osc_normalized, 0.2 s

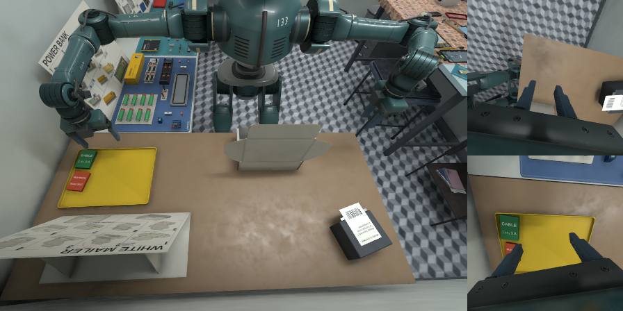R 394 -550 123, -1 1 -100, -29 96 1, 93. L 371 362 201, 0 -2 -100, 100 -1 0, 38. Base. Camera 821 -134 726, -51 5 -86, 4 100 4

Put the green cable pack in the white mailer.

[0.029, -0.357, -0.027, -0.004, -0.012, -0.311, -0.69, 0.000, 0.000, 0.000, 0.000, 0.000, 0.000, 0.32, 0.000, 0.000, 0.000]
